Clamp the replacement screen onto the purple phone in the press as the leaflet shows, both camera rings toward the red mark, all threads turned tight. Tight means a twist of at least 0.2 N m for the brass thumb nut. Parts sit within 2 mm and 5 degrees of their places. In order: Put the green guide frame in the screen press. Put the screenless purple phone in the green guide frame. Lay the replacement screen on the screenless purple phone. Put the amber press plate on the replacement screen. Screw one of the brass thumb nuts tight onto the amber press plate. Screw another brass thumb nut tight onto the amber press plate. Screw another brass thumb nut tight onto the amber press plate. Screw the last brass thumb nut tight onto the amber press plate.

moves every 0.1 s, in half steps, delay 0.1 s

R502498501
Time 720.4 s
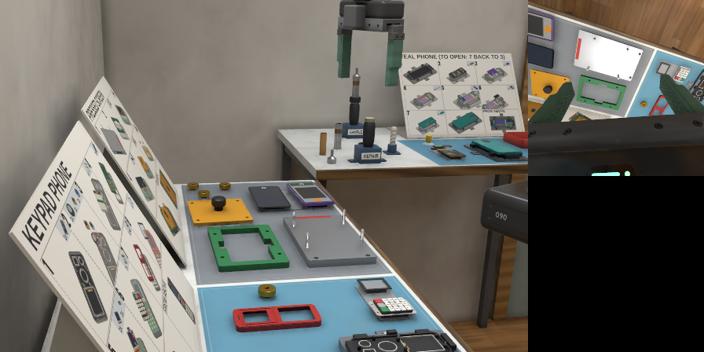C516 R544537509500600500553500415110e628447529

B503501495
B512502483
B524503467
B536504452
B543505440
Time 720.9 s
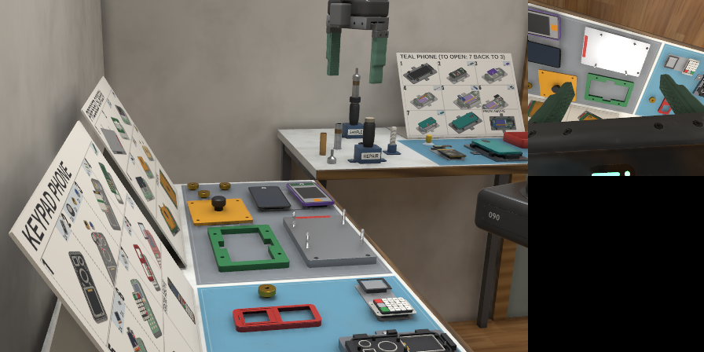C516 R533537515500600500545500411110e619447527

B547505434
B548505433
B547505436
R502500501 B541505443
B532504455
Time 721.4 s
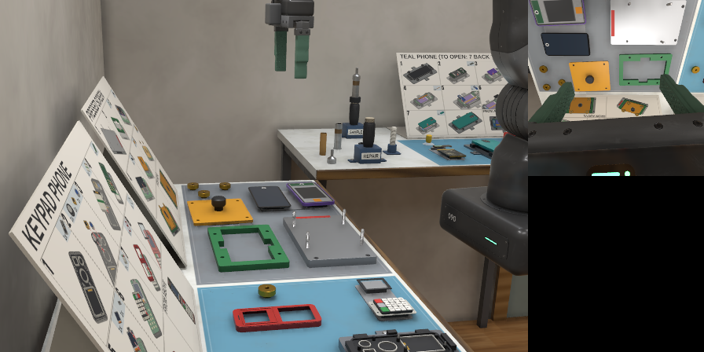C516 R508537533501600500522500403110e594447524

B521502470
B509501487
hold
hold
hold
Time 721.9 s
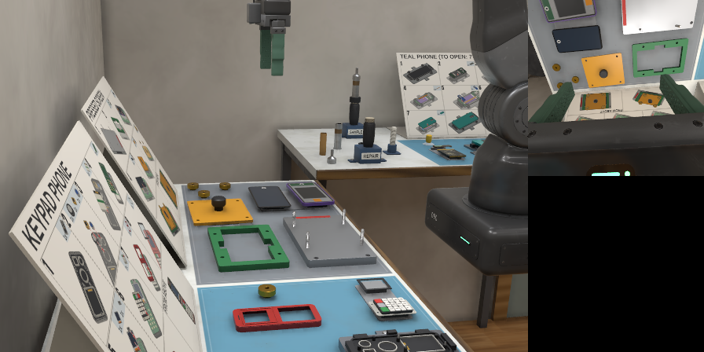C516 R504537539500600500517500401110e589446525

hold
hold
hold
R503508494500504500460
R504522486500508500460
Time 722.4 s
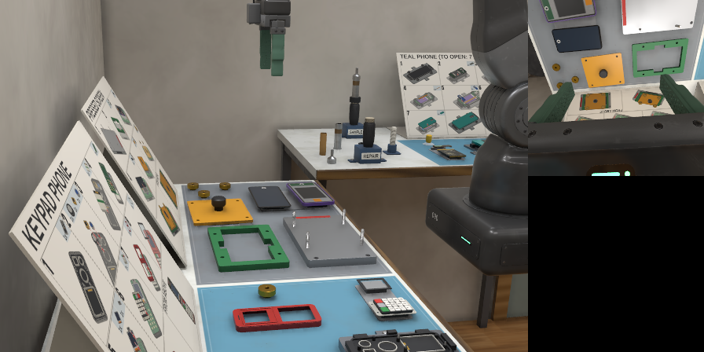C516 R503538538500600500516500401110e589447525

R504542472500520500460
R506558460500536500460
R507572452500552500460
R505580448500564502460
R506584446500574502460
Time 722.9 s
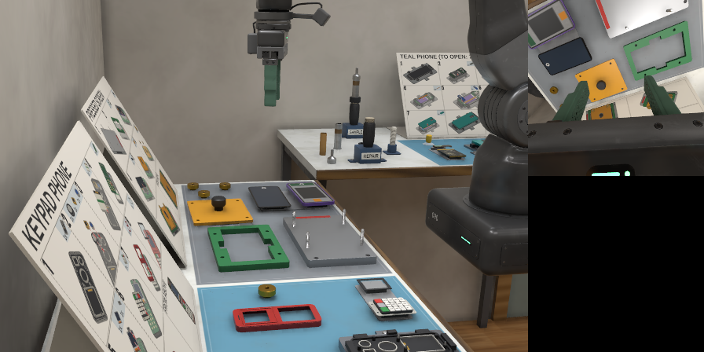C516 R504555528500600500477500403066e583448521

R508584445500580500460
R508584445500582500480
R506584446500582502500
R506582446498580502500
R508582447498574502500
